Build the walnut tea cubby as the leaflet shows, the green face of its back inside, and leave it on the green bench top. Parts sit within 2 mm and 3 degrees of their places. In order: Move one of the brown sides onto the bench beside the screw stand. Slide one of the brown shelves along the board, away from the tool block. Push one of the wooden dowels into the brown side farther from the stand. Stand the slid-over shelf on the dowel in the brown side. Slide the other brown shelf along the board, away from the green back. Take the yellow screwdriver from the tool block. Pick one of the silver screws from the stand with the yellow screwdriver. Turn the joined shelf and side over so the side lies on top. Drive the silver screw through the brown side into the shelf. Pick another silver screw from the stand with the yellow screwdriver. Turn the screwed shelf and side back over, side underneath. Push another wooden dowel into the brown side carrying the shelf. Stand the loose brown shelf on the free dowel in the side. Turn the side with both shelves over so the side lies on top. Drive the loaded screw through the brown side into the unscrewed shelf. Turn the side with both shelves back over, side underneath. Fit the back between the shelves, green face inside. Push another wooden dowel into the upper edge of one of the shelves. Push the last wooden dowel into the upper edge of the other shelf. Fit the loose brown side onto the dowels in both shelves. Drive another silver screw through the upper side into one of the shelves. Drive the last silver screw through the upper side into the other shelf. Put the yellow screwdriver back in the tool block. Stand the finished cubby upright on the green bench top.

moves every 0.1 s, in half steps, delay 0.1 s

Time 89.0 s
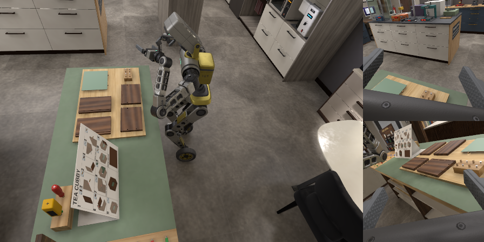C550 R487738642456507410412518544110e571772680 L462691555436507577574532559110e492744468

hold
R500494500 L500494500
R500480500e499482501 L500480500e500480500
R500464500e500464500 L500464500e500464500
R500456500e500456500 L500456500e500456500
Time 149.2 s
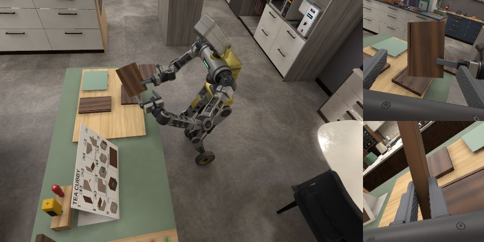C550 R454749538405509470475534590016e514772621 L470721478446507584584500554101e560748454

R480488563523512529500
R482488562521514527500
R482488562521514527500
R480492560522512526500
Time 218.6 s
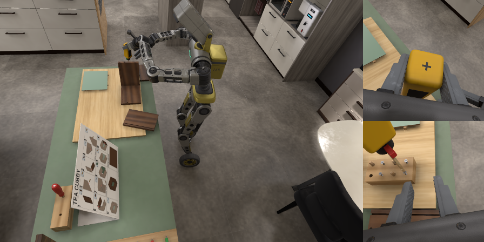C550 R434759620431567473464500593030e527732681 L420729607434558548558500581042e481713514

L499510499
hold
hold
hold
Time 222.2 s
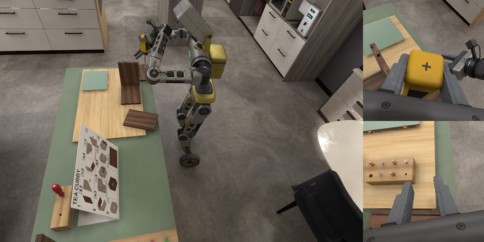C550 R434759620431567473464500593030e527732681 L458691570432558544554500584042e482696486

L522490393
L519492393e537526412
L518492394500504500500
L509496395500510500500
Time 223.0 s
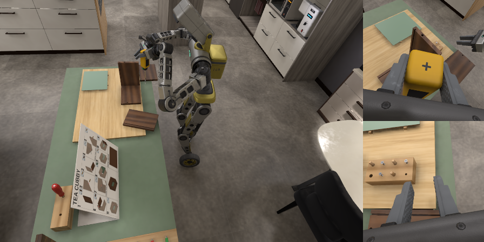C550 R434759620431567473464500593030e527732681 L462690528439557555567500575042e504709451

L472520404504526504500
L469528407503514506500
L469534407503502506500e565530476
L467542405503488506500
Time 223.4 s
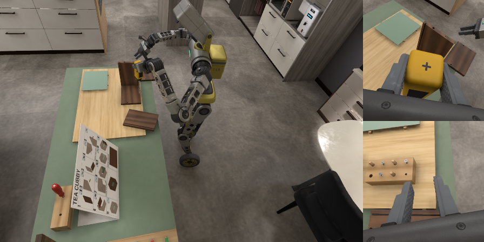C550 R434759620431567473464500593030e527732681 L455696505445552566577500564042e526720440

L466548407503476506500
L465552408504468504500
L466552412503466503500e560516490
L473544426503470503500e542520498
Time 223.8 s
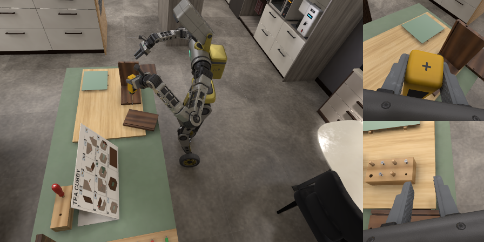C550 R434759620431567473464500593030e527732681 L448706487433548556564500577042e538722437

L480532444501476501500e528518502
L490518469
L497504492500496500500
hold
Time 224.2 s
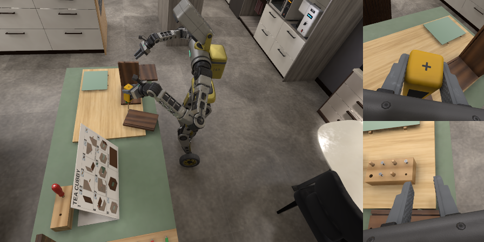C550 R434759620431567473464500593030e527731681 L444712477425547547553500585042e544726437

hold
hold
hold
B497500505
B490500518
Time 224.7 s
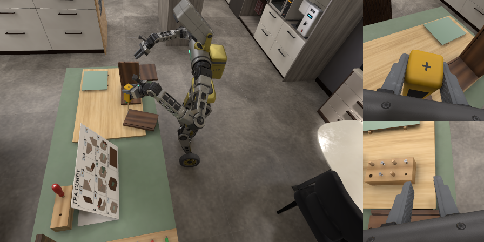C550 R434759620431567473464500593030e527731681 L444712477425547546553500585042e544726437

R501498499 L504498498 B481499536
L507496495 B472499551
B467498559
R501498499 B467498560
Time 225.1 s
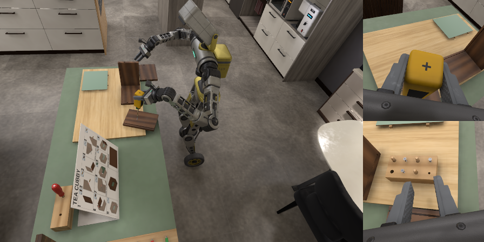C550 R438759602435567464451500587030e521732676 L469712462419547535540500592042e573726437

L501498501 B471499554
B478499541
R499502501 B488500522
L494500503
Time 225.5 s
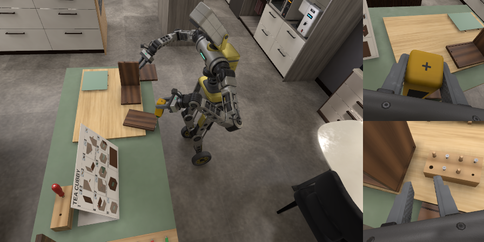C550 R444759587440567456441500581030e517732671 L492712452415547525529500596042e597726440

R497502503
L496500502
hold
R501500501
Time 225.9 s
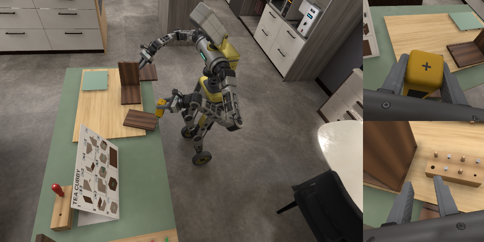C550 R444759587440567456441500580030e517731671 L491712452416547525529500596042e598726440

hold
hold
hold
R516502479497496497503
R533504455496490496508
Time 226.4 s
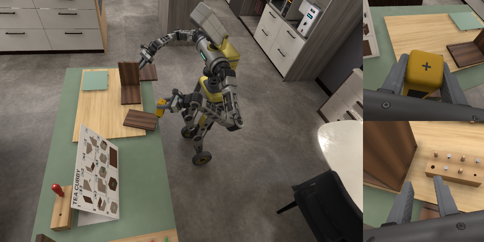C550 R444759587440567456440500580030e517732671 L492712452416547525528500596042e598726440

R549506431493490499500
R555508422489492503500
R540512442488504513500
R517512470488516522500e536562473
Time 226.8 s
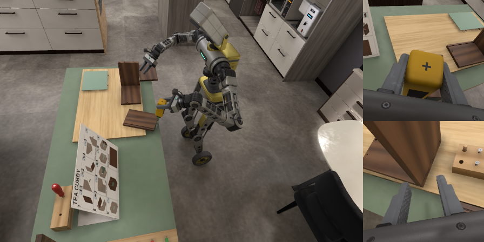C550 R453761574444565448435505576038e516738666 L492712452416547525528500596042e598726440

R506512487489522527500e547566472
R502510491490522529503e554564471
R501508493490522529500e558562463
R501506496489524530500e563560457
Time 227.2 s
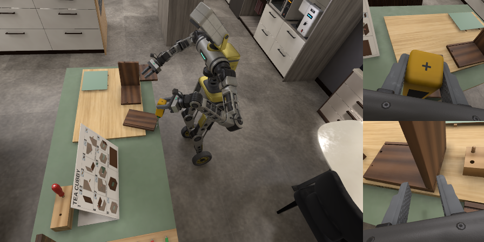C550 R456763570426548453446501584041e525751660 L492712452416547525528500596042e598726440

R501508496489524530500
R501508496490524529500
R501506496490524529500
R503506497490524529500
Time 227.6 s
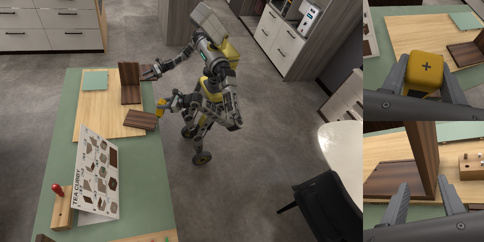C550 R456765568411527464462498592041e539764650 L492712452416547525528500596042e598726440

R506508497490524529500
R504508496491522527500
R487504494494516522500
R473500494496510513500
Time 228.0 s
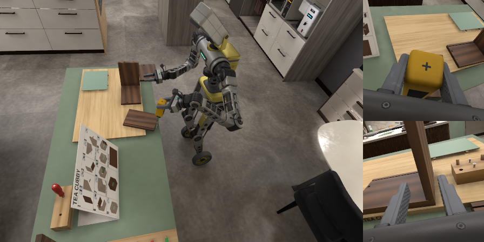C550 R457767567402506479479500598041e554771636 L492712452416547525528500596042e598726440

R479498497
hold
R499500501
hold
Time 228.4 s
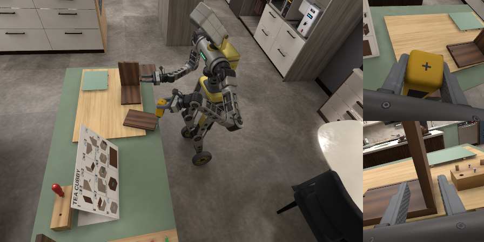C550 R453767566401500483483500599041e553773632 L492712452416547525528500596042e598726440

hold
R500498500e471494523
Re442484542
Re428476546
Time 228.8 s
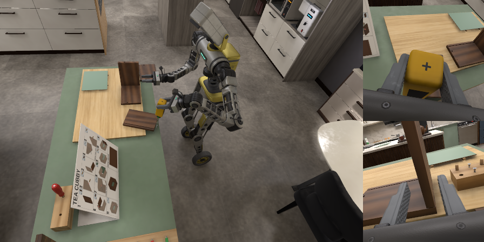C550 R453767566401500483483500599041e550772634 L492712452416547525528500596042e598726440

Re428472540
Re428470534
Re429468527
R500500500e432466522
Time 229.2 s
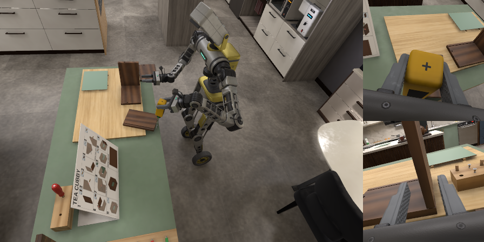C550 R453767566401500483483500599041e535766642 L492712452416547525528500596042e598726440

Re434464516
Re437462510
Re439460507
Re442460501
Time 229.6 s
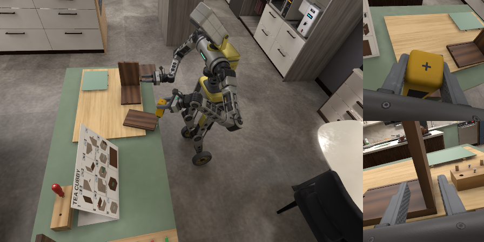C550 R453767566401500483483500599041e517757646 L492712452416547525528500596042e598726440

Re443460497
Re446460494
R500500500e463470493
Re484486496
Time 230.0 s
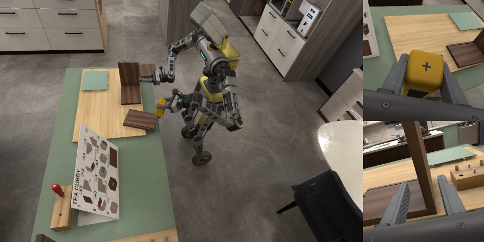C550 R453767566401500483483500599041e508750646 L492712452416547525528500596042e598726440

hold
hold
hold
R489500498
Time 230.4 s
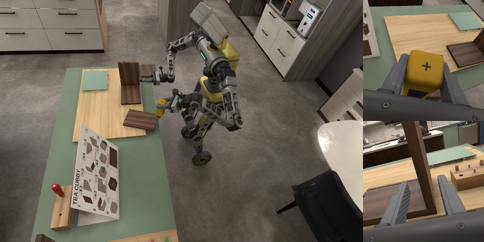C550 R453767566401500483483500599041e506748645 L492712452416547525528500596042e598726440

R476500497501500501500
R464500495
R459500492
R456500492
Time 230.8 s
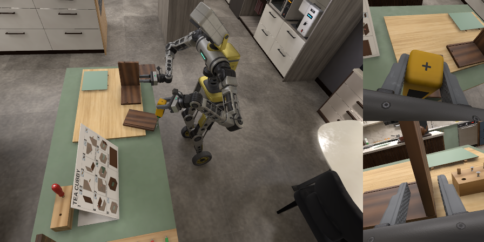C550 R446767565401500483483499599041e504747644 L492712452416547525528500596042e598726440

R457500493
R457500493
R454498494
R454498494
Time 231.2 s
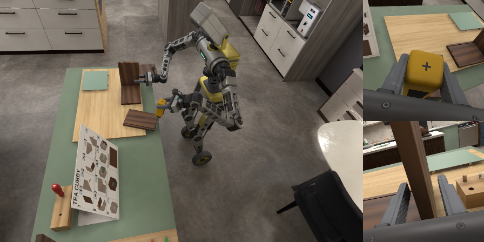C550 R438767564401500483483499599041e502747642 L492712452416547525528500596042e598726440

R460500493
R477500495
hold
R500500500
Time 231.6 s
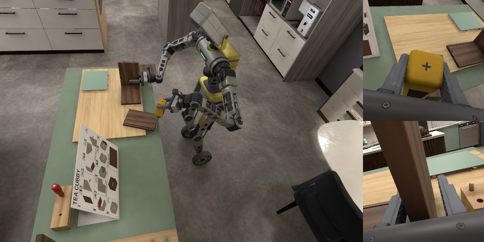C550 R431767563401500483483499599041e500746639 L492712452416547525528500596042e598726440

R501500501500500500460
hold
hold
R500500500
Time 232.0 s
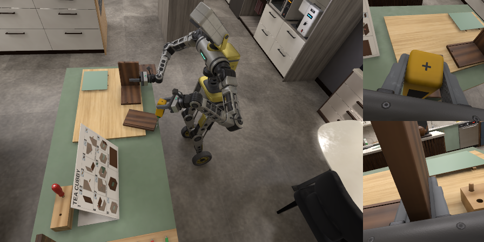C550 R431767563401500483483500599016e500746639 L492712452416547525528500596042e598726440

hold
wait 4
R500486500
R500474500499500499500e492486506
R500474500491500498500
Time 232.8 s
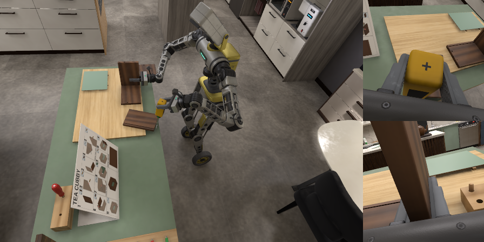C550 R431766563401501483483499599016e500746639 L492712452416547525528500596042e598726440

R500482500484500496500
R499486499477500493500
R500486497470502489500
R501488499467502489500
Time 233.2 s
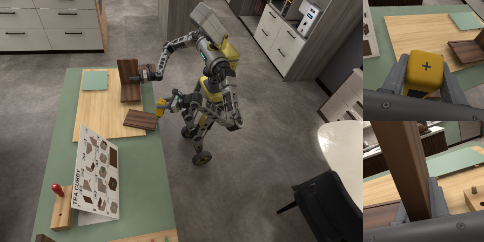C550 R430763563401504483484512598016e500744640 L492712452416547525528500596042e598726440

R500488497468502490500
R500488497468502490500
R503488494468502487500
R500486494470502489500
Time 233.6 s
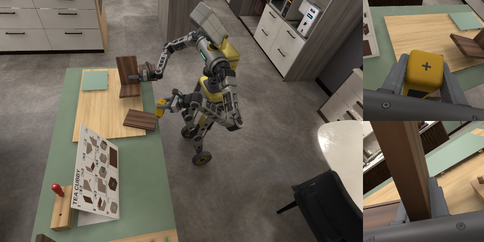C550 R430761562402511484489538592016e501745641 L492712452416547525528500596042e598726440

R500486494468504490500
R500488494468504490500
R500486494470504489500
R500484494470504489500
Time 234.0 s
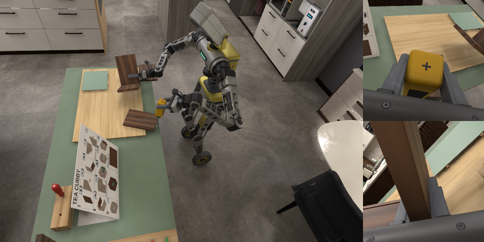C550 R430759561403515483495556582016e501746640 L492712452416547525528500596042e598726440

R501484493468504490500e497500494
R500486492468506490500
R498484490470506491500
R500484492470506491500
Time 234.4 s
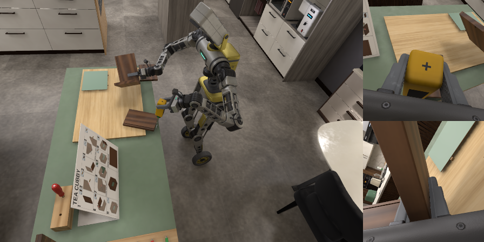C550 R430756559403520484504573568016e501746638 L492712452416547525528500596042e598726440

R500486492469506493500
R500486492469506493500
R498486490470506491500
R498484490469506493500
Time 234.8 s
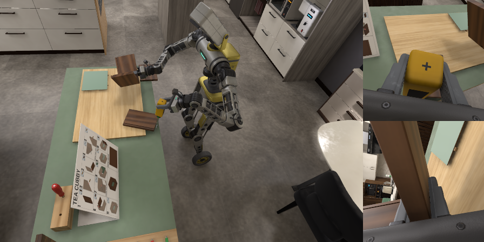C550 R429754557404523483512586549016e501748636 L492712452416547525528500596042e598726440

R499484489469506493500
R501486490470508494500
R499484489470508494500
R498486490470508494500
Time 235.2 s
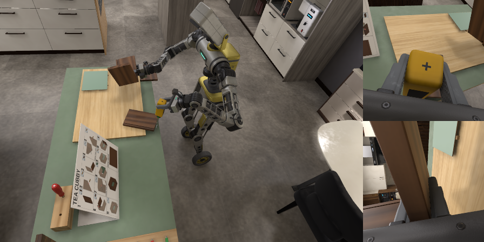C550 R429752555405525483520594527016e502751632 L492712452416547525528500596042e598726440

R498486490469508496500
R498488490469508496500
R499486489469506496500
R499486489470506497500
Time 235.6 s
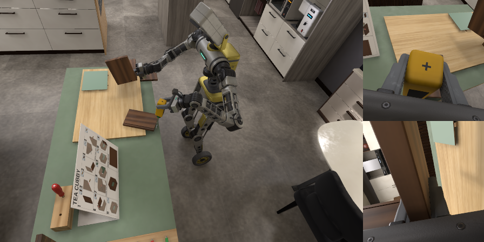C550 R428749552405526483526597504016e504753628 L492712452416547525528500596042e598726440

R499488489470508497500
R498488490470508497500
R498488490469508499500
R498488490469508499500e506508484
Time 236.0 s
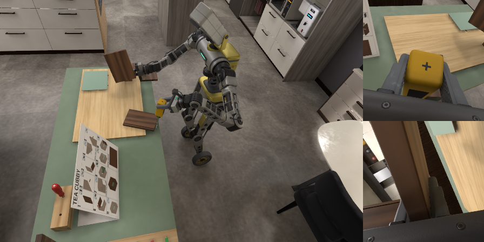C550 R427747550405525482529593477016e506757622 L492712452416547525528500596042e598726440

R499490489470506500500
R499490489470506500500
R498492490470506500500
R498490490469506501500
